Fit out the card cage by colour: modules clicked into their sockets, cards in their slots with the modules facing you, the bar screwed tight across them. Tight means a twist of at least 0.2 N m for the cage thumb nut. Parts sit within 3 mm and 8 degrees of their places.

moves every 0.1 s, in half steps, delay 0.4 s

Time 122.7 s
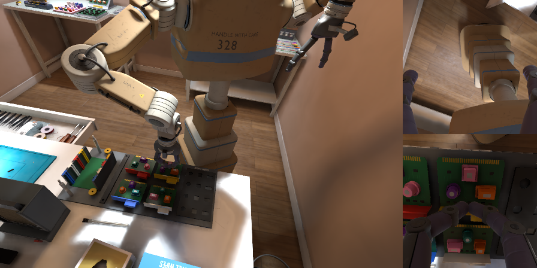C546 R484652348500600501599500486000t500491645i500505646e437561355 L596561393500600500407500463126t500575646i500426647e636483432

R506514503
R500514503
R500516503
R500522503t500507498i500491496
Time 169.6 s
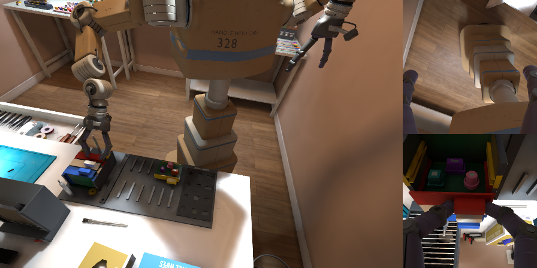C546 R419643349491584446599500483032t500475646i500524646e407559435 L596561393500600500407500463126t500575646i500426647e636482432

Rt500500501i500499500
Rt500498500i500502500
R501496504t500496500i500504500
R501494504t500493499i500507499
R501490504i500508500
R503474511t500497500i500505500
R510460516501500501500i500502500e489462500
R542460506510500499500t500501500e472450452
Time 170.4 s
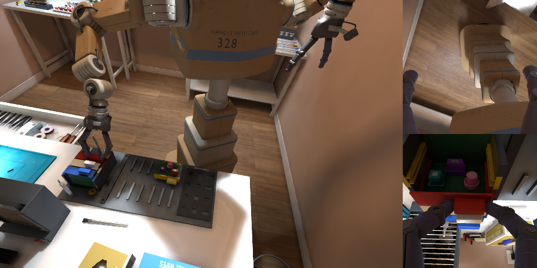C546 R419643349491584446599500483038t500472646i500526647e407560436 L596561394500600500407500463126t500575646i500426647e636482432

R576472489518498496500e467456387
R599496478523498495500e473460330
R606514474524498496500e499450279
R608526476525498497500e539446251
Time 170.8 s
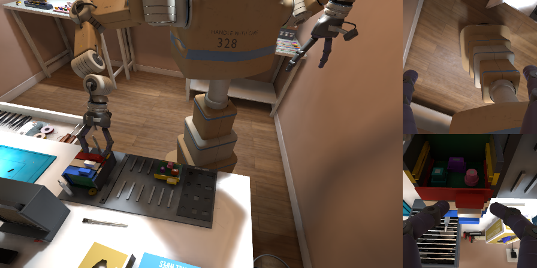C546 R420639351491584447599500483049t500467646i500533647e406555437 L596561394500600500407500463126t500575646i500426647e636482432

R609530477528500497500
R613532478528500495500e601494314
R613532478527498496500e606516357
R613534481527498496500
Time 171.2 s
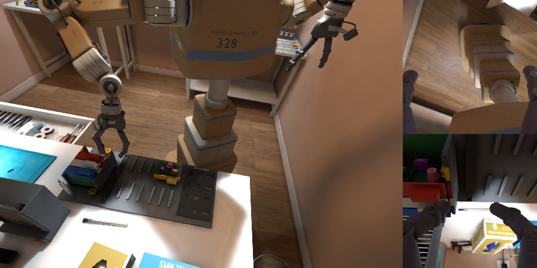C546 R435637348494590457599499484049t500467646i500532647e401546405 L596561394500600500407500463126t500575646i500426647e636482432

R609532480526500495500
R606530477526500495500
R598528480524498496500
R575526485517498497500
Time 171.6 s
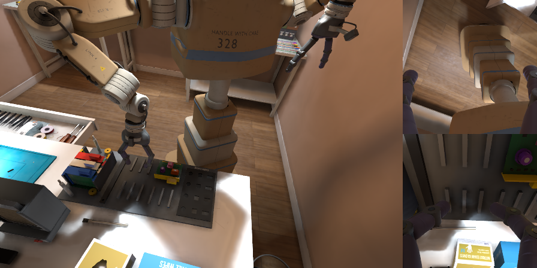C546 R460645343496597477599501486049t500467646i500533647e419543365 L596561393500600500407500463126t500575646i500426647e637482432

R554522489511498497500
R527510496
R508502500501500499500
hold
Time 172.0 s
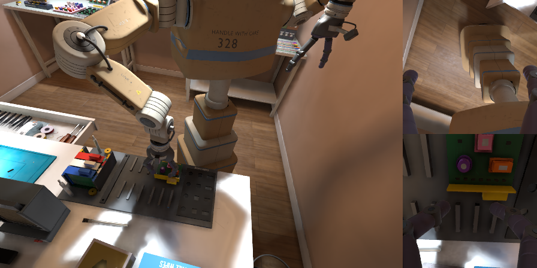C546 R479652339499600493599500486049t500467646i500533647e441548349 L596561393500600500407500463126t500575646i500426647e636482432

hold
hold
hold
hold
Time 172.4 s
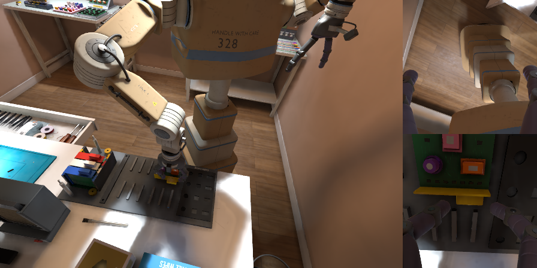C546 R489656337500600501599500487049t500467646i500533647e449551347 L596561394500600500407500463126t500575646i500426647e636482432

R499496501
hold
hold
R500498503
hold
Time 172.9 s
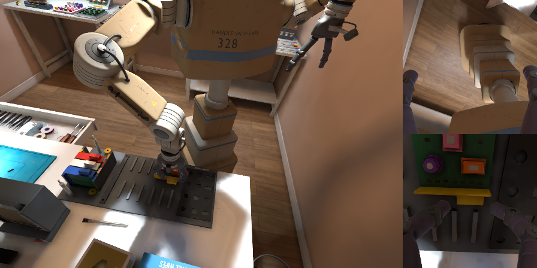C546 R489656337500600501599500487049t500467646i500533647e449551347 L596561393500600500407500463126t500575646i500426647e636482432

R500506503
R503520503
R503528503
R503526503
R501516504
hold
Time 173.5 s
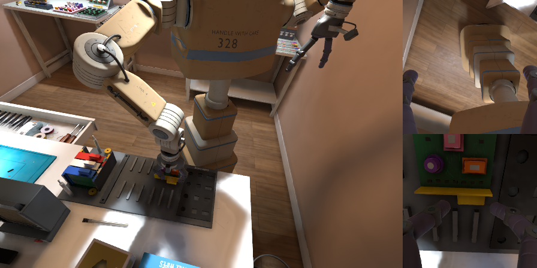C546 R488657337500600501599500487049t500467646i500533647e449551347 L596561393500600500407500463126t500575646i500426647e636482432

hold
hold
R501498501
Rt500505500i500495500
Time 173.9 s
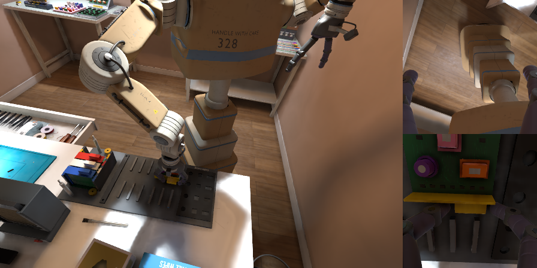C546 R489662337500600501599500487049t500467646i500533647e451555347 L596561393500600500407500463126t500575646i500426647e636482432

hold
Ri500495500
Rt500504500i500495500
Rt500504500i500495500
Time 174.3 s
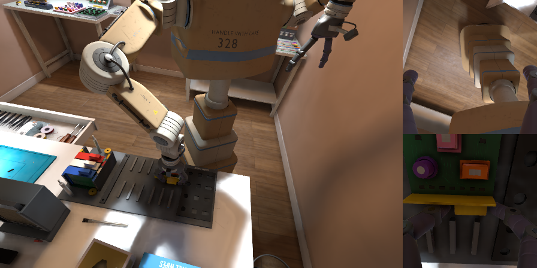C546 R489663337500600501599500487049t500467646i500533647e451555347 L596561394500600500407500463126t500575646i500426647e636482432

Rt500504500i500495500
Rt500501500i500497499
Rt500504499i500493498
R500494503
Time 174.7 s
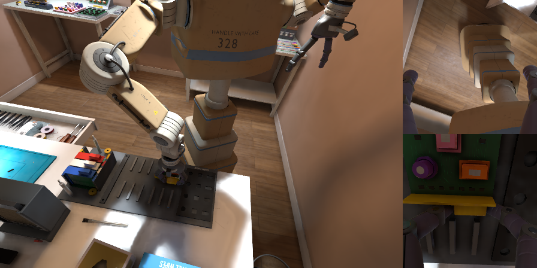C546 R489663337500600501599500487037t500473646i500527647e451555347 L596561393500600500407500463126t500575646i500426647e636482432

R500484503t500505498i500493498e501488496
R500470503t500505499e500480494
R501452507
R503434511
R503422517503500500500
R503420520
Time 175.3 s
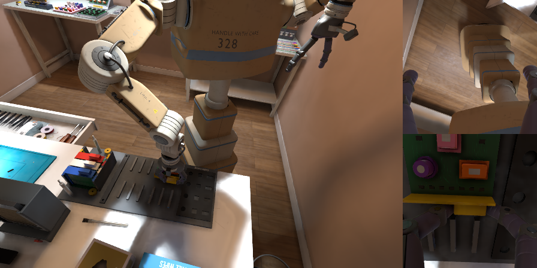C546 R489661337500600501599500487034t500475646i500525646e450554347 L596561393500600500407500463126t500575646i500426647e636482432

R503426517
R503438514503500500500
R501462510
R503484506
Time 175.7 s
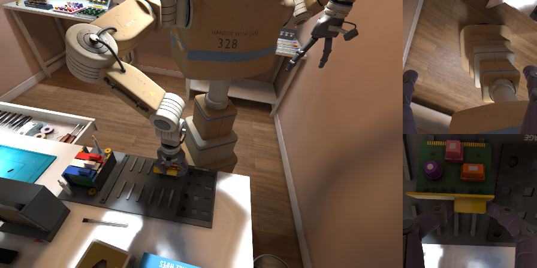C546 R489648339501600501599500487034t500475646i500525646e447547347 L596561394500600500407500463126t500575646i500426647e636482432

hold
R501496501
R497494503t500506498i500491498
R482488504499500501500t500511496i500484495
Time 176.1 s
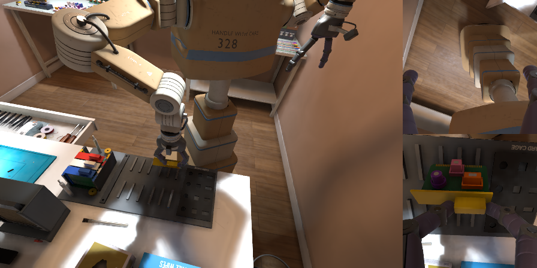C546 R489638341501600502599500487034t500474646i500525646e443541348 L596561394500600500407500463126t500575646i500426647e636482432

R460480508494500503500t500516494i500477492
R435470511490500501500e439480532
R419462512489502503500t500515495i500477492e423478545
R411458512489502503500e417482556
